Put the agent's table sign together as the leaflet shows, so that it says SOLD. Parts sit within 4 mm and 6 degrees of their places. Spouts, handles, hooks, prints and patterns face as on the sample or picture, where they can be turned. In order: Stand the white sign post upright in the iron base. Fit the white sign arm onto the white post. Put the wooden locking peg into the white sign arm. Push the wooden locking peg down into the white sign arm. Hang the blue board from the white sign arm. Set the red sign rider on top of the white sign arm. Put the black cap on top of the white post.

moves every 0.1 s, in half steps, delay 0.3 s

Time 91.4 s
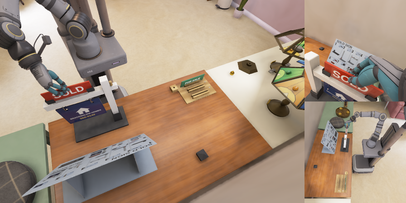C556 R423616339540591515532502405000t513532604i519544606m503545605e373561430

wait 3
Rt501507497i499495498m500498499
Rt499500500i500499500m500499500
Rt500499500i500501500m500501500
Rt500499500i500502500m500502500
Rt500498500i500503500m500503500
Rt500498500i500503500m500503500
Rt500492500i500510500m500508500
Rt500494500
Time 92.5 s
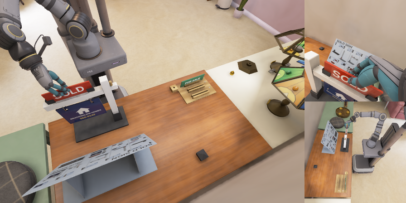C556 R423616339540591515532501405004t513529605i519545606m503547605e373561430

Rt500496500
Ri499503500
hold
hold
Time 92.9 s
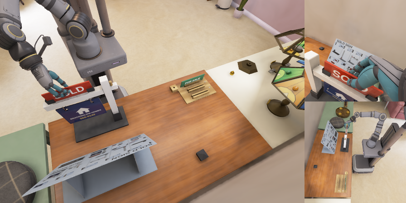C556 R423616339540591515532502405018t512523605i519554606m503554605e373561430

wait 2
R499480498t500496500i500504500m501505500
R496458497t500490500i500510500m501511500
R494434501503500505500t500485500i500515500m500515500
R496422506505504511500t500484500i500515500m500515500
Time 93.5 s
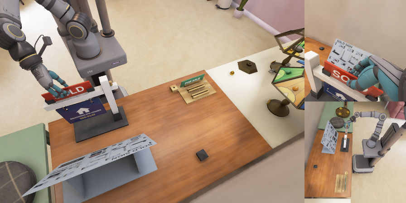C556 R423616339540591515532502405021t512523605i518556606m503556605e373561430

R510428520510508520500
R528442533513510527500i500505499
R544450539516512532500m500502500
R552450537518512536500
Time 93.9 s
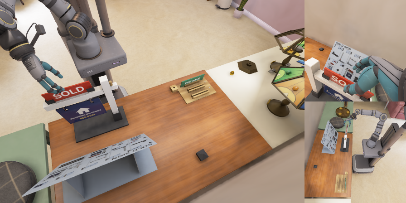C556 R422605339536592516530504405052t512507605i518572606m503572605e376559432

R553442530517512534500
R552438524515512530500
R544444516512510525500
R534454510509506518500
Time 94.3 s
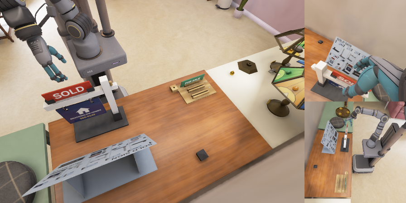C556 R428596346520595522521518404059t512503605i518575605m504575605e388552435

R521472505505504511500
R510486502
hold
hold
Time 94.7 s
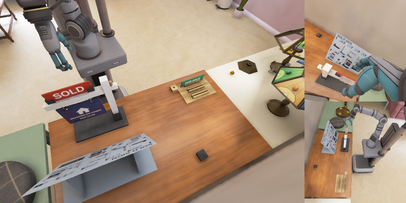C556 R435586349507596528513527405059t512503605i518575605m504575605e399550433

R499500498
hold
hold
hold
R496500497
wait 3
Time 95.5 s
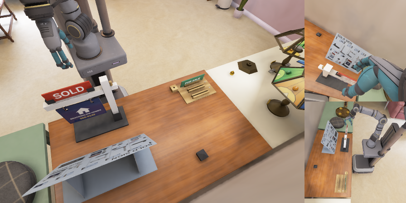C556 R436585349506596529512528405059t512503605i518575605m504575605e401550433

hold
B501502500
B505509500
B511518500
B518527500
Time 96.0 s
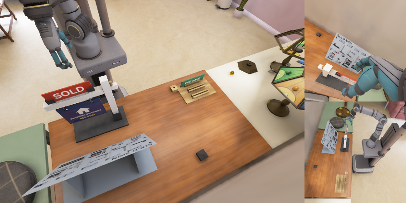C556 R435586349506596529512528405059t512503605i518575605m504575605e401550433

B523535500
B527542500
B531548500
B534552500
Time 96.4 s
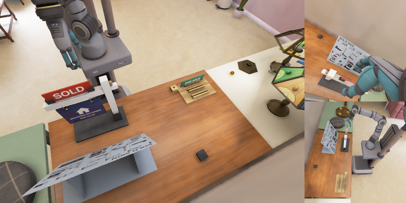C556 R445585349507596529512528405059t512503605i518575605m504575605e410550432

B535555500
B536557500
B536556500
B534554500
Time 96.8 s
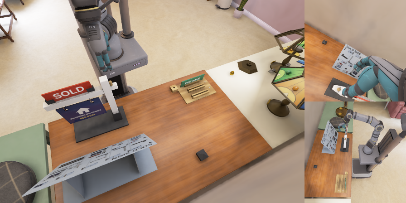C556 R471586347506596529512528405059t512503605i518575605m504575605e433550431

B532550500
B529545500
B525539500
B520531500
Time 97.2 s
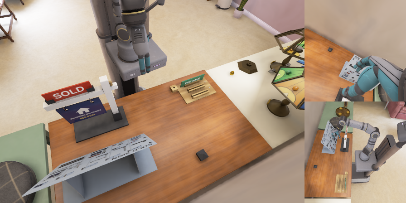C556 R500586345506596529512528405059t512503605i518575605m504575605e462550429

B515522500
B509513500
hold
hold
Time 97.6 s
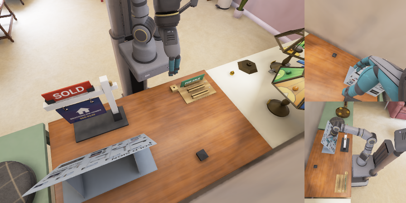C556 R520586344506596529512528405059t512503605i518575605m504575605e485550428

hold
hold
hold
hold
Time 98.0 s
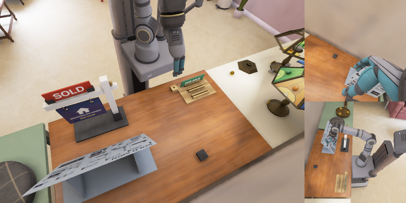C556 R520585344506596529512528405059t512503605i518575605m504575605e486550428

hold
R511518490496498504500
R525540479492496511500
R541568466488492517500
R553588458485490519500
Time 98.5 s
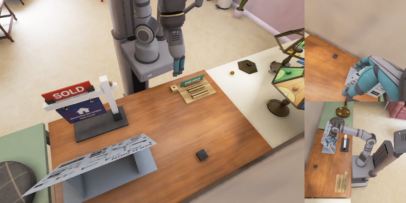C556 R521586344506596528512528405059t512503605i518575605m504575605e486550428

R559600453483488520500
R561606452483488520500
R564610453483488520500
R564612453482486518500
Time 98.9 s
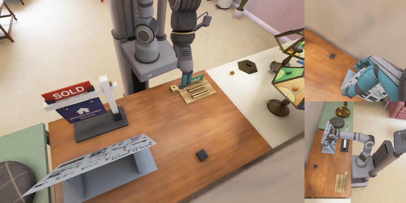C556 R527598338496598522514522403059t512503605i518575605m504575605e493549426

R564612453483486515500
R562612454484486512500
R562614454486484512500
R562614454487484511500
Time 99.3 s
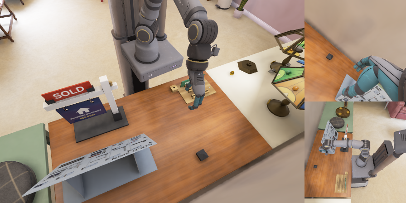C556 R538616330483598511519515403059t512503605i518575605m504575605e508551422

R562614454488484508500
R562614454488484508500
R561614456487484506500
R562614458489484505500
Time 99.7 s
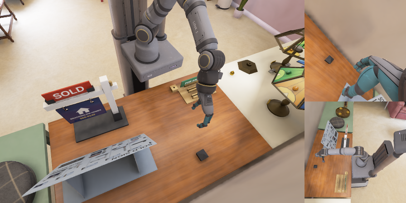C556 R548636322475597502527509404059t512503605i518575605m504575605e524558415

R560616459491482504500
R559614457491482504500
R557610458492482502500
R555604462492484502500
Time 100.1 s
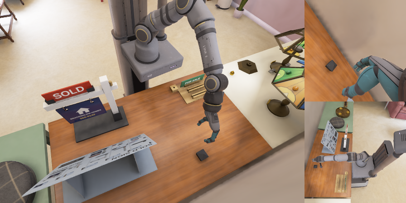C556 R559656314471595493536504407059t512503605i518575605m504575605e536570407

R546586471494486501500
R534566479496490500500
R520538486
hold
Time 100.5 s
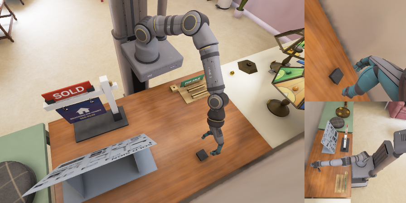C556 R568674307469594486545502411059t512503605i518575605m504575605e543586399

hold
hold
hold
hold
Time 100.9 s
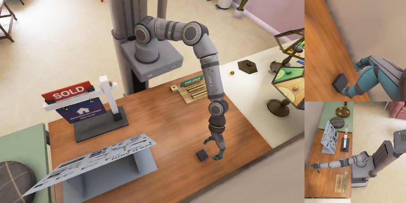C556 R572681304470594484548500412059t512503605i518575605m504575605e545595395

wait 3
R500498500
hold
hold
R490516498500498500500t500501500i500498500
R483536497t501505500i500495500m500498499
R477554494t500501500i500498500m500498500
R476560492t500502500i500498500
R478556491t500499500i500501500
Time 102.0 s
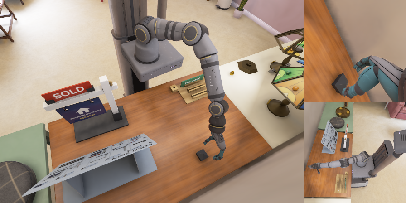C556 R571682304470594484548500412059t512504605i518574605m504575605e545596395

R483546493t500500499
R489530496t500500499
R495514498t501500500
Rt500500501
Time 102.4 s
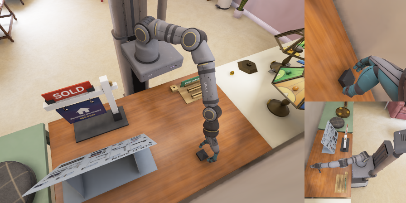C556 R568692303470594484548500412055t513505605i518572605m504573605e545602392

hold
hold
Rt500502500i500496500m500497500
Rt500503500i500494500m500495500
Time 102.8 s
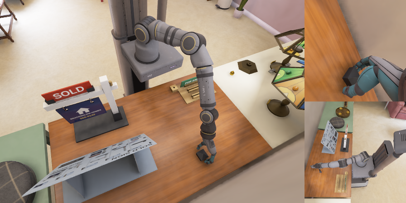C556 R567695303470594484548500412055t513505605i518573605m504573605e545603392

Rm500495500
Rt500503500i500495500m500495500
Rt500503500i500495500m500495500
Rt500503500i500495500m500495500
Rt500504500i500495500m500495500
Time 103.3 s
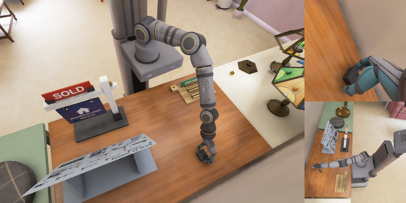C556 R567695303470594484548500412046t513508605i518567605m504568605e545603392

Ri500495500m500495500
Rt500499499i500498500m500500499
Rt500506499i500498499m500498499
Rt500514498i500494499m500497499
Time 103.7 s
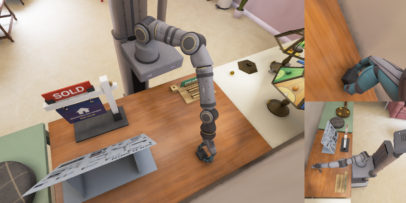C556 R567695303470594484548500412039t513510605i518561605m504563606e545603392

Rt501518497i500491498m500495499
R497496499t501516498m500494499
R492478502t501516498i499489498m500492498
R483454506
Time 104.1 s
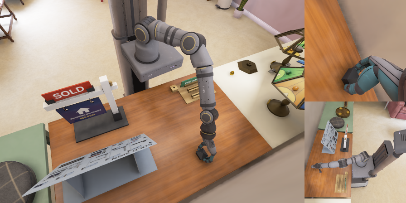C556 R567695303470594484548500412037t513512604i518561605m504563605e545603392

R464430513502502499500m500492498
R444416521505502497500
R422412527507504496500
R410412534507506496500
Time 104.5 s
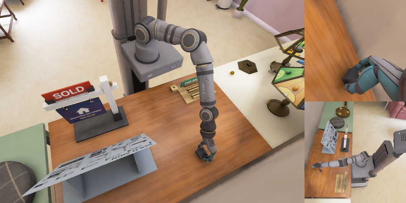C556 R565690303470594484548500412036t513513604i517560605m503562605e544600392

R403416534507506496500
R401420538508506498500
R401420538506506499500
R401420538506506499500
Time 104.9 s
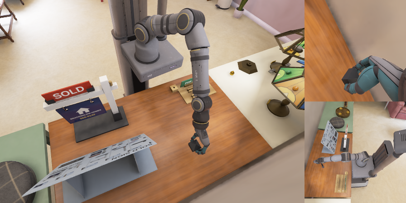C556 R552676308472595487546502411036t513513604i517560605m503562605e537582394

R401418538
R401416538504504498500
R403414539
R405414538
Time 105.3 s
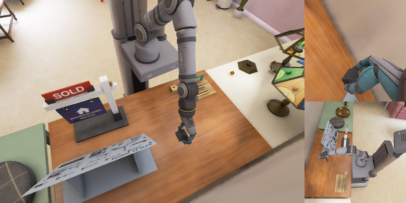C556 R536662315473596491543504410036t513513604i517560605m503562605e524566399

R408414539503502501500
R407412537
R409412538
R409410538
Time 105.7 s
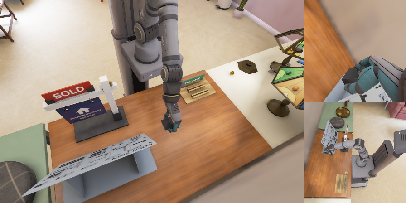C556 R519647322474596492542504410036t513513604i517560605m503562605e509555409

R409410538500502500500
R409410538
R409412538498500501500
R408416539498500501500
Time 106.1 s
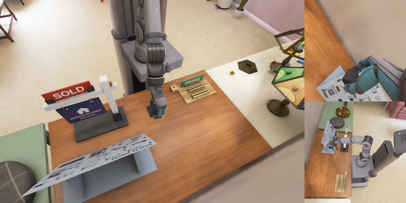C556 R503632329473596493542505409036t513513604i517560605m503562605e497550423

R405420542496500502500e455510571
R401426544496502502500e458514568
R399434548497502504500
R396446551497504504500
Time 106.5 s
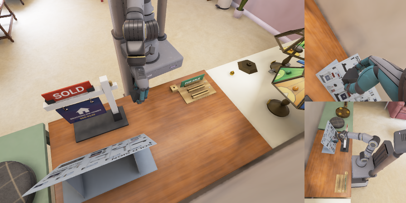C556 R485615337473596491541503409036t513513604i517560605m503562605e486550440

R397462553496504504500
R400480551495504503500
R419498544495504503500
R441510534
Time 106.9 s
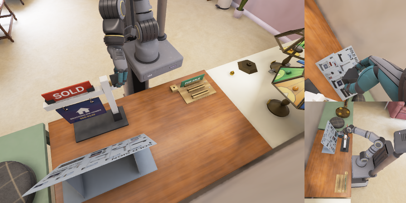C556 R470606345472595489540501408036t513513604i517560605m503562605e482552448

R467510519499502503500
hold
hold
hold
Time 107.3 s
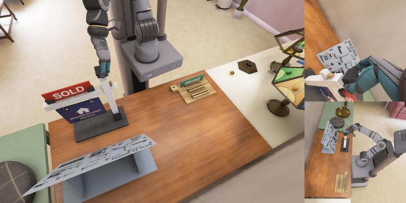C556 R456605353470595487539499408036t513513604i517560605m503562605e478556457

R501500497
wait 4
R503502496
hold
hold
hold
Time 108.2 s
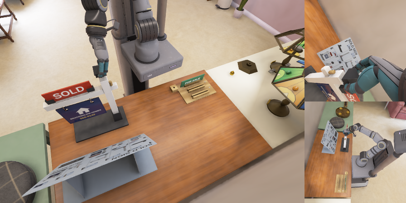C556 R455605353470594487538500408036t513513604i517560605m503562605e478556457

hold
R502512495495496498500
R505526491491494495500t500516497
R505532491491494495500
R504530494
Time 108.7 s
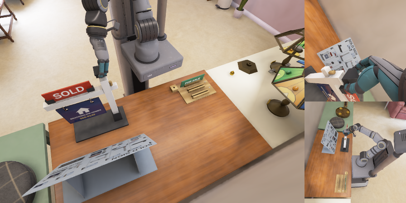C556 R455606353470594486539499408036t513513604i517560605m503562605e478556457

R503526496497498499500
R502522499
R501514497
hold
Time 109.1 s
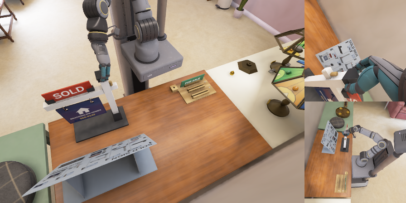C556 R456611352472594482541494409036t513513604i517560605m503562605e476557457

R501504497
hold
hold
hold
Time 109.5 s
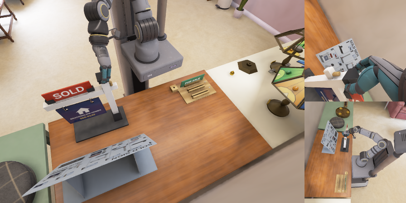C556 R456613352472594481541494409035t512513604i517560605m503562605e475557457

hold
hold
Rt503527494i500483495m500490497
R501510497t505539486i500474490m500485495
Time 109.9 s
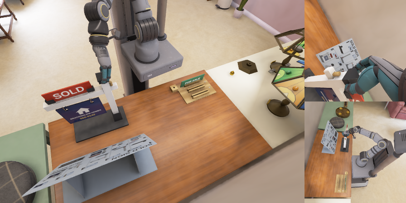C556 R456613352472594481541494409035t512513604i517560605m503562605e475557457

R501516497t505541484i500474489m501484494
R501522497t505541484i498473489m501483495
R499528498m500484495
R499532498t504542483
R499532498
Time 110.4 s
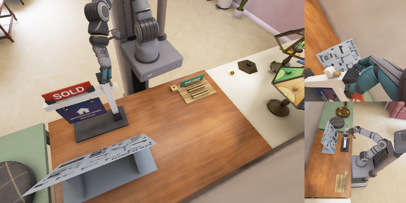C556 R456613352472594481541493409033t513513604i525558605m505560605e475557457

R499524498
R499520498
hold
hold
